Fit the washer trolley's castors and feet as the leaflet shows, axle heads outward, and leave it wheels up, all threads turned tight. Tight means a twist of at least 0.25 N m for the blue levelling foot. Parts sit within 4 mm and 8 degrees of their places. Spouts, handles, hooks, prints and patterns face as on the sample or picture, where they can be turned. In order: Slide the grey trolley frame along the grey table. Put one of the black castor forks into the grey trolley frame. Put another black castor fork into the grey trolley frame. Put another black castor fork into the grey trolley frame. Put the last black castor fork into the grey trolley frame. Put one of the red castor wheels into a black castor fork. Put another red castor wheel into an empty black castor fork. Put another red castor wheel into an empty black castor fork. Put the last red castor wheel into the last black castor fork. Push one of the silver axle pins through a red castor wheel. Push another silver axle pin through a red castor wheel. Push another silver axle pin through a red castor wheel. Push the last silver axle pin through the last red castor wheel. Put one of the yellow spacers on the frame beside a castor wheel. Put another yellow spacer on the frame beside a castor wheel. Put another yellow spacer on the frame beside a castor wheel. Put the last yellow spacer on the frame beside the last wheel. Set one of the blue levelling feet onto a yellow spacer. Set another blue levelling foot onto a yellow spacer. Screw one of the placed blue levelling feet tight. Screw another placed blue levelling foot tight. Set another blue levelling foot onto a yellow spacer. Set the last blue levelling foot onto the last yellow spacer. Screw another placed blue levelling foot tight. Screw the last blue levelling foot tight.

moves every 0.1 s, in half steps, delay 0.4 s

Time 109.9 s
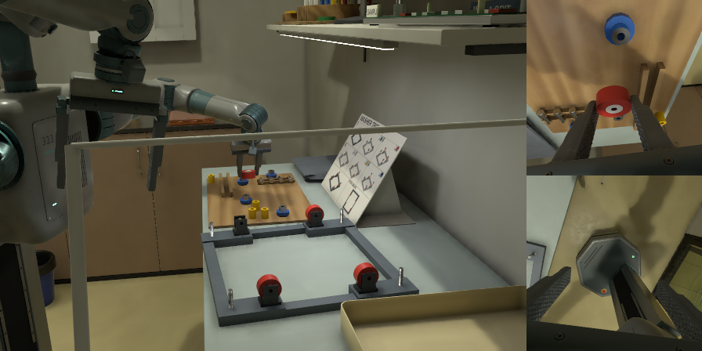C518 R436564441480598503409482464128e395480375 L483626666489585552402500480048e416558669

L492500310423500487500
L492496310423500487500
L492494310425500487500e477506506
Re500504500 L491492314425498487500e478510504
L491492322427498487500
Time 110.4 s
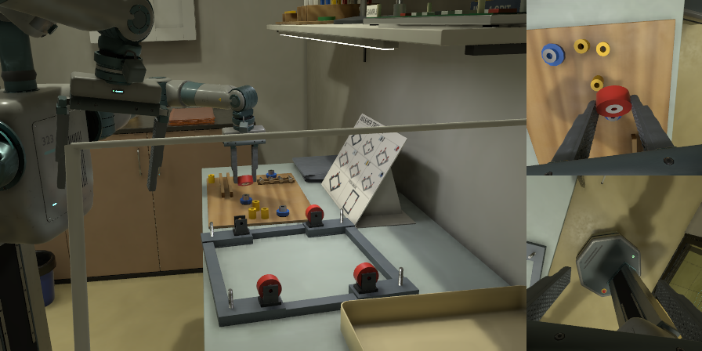C518 R436564441480598503409482464128e396480375 L482624628499600504402500480048e411556670

L493492341433498488500
L493506385451500489500
L495522429469500493500
L497522468
L497514486
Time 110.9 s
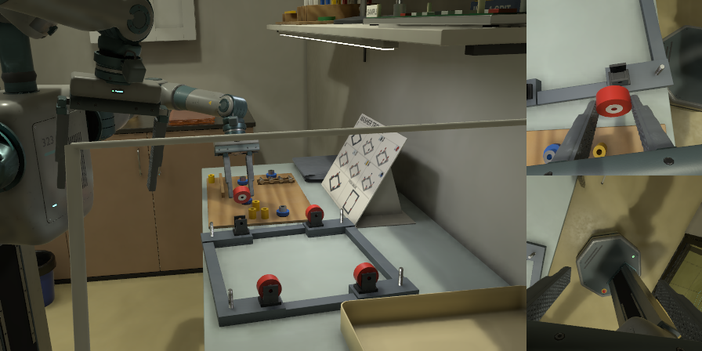C518 R436564441480598503409482464128e395481375 L481623589509587452402500480048e407557671

hold
hold
hold
L498506496
L499512494
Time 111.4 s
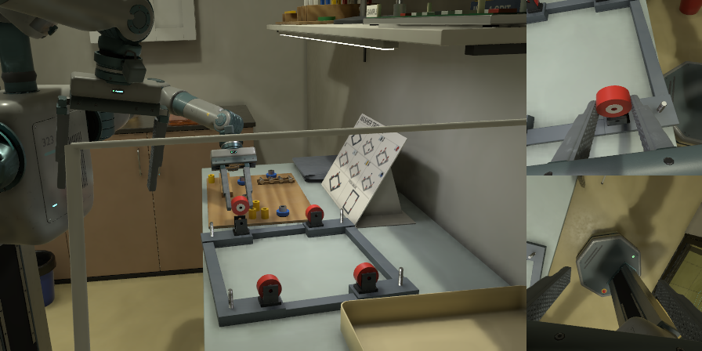C518 R436564441480598503409482464128e395481375 L481626577513577437402500480048e407558671

L499514494
L499512494
L501510494
L498510496496500500500
L496512500484500498500
L496516502470500495500
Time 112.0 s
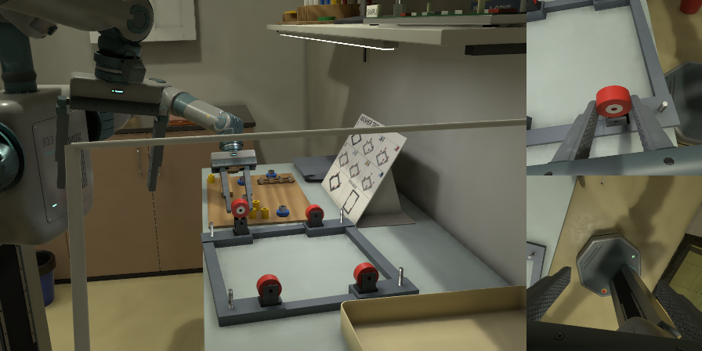C518 R436564441480598503409482464128e395481375 L481627576512577437402500480048e408558671

L498522504467500493500
L500528504473498493500
L500532502484498495500
L500532500
L498524500
